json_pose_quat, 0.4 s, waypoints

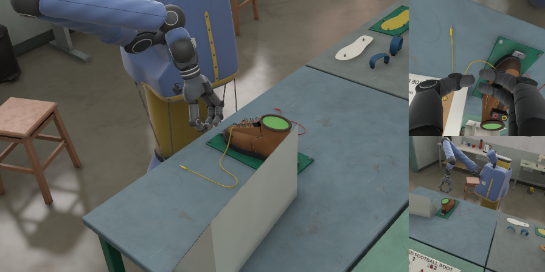R 695 -259 921, 33 10 -94, -49 87 -8, 6, tips 0 -15 159, 15 13 160, -15 13 160. Base. Camera 1942 -880 1911, -73 35 -59, 49 87 -9
{"arm": {"position": [0.695, -0.259, 0.921], "rotation": [0.174, -0.259, 0.950, 0.003], "gripper": 0.006, "thumb": [0.000, -0.015, 0.159], "index": [0.015, 0.013, 0.160], "middle": [-0.015, 0.013, 0.160]}, "base": [0.000, 0.000, 0.000]}

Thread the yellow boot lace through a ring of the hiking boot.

{"arm": {"position": [0.710, -0.344, 0.860], "rotation": [0.058, 0.024, 0.998, 0.017], "thumb": [0.000, -0.014, 0.157]}}
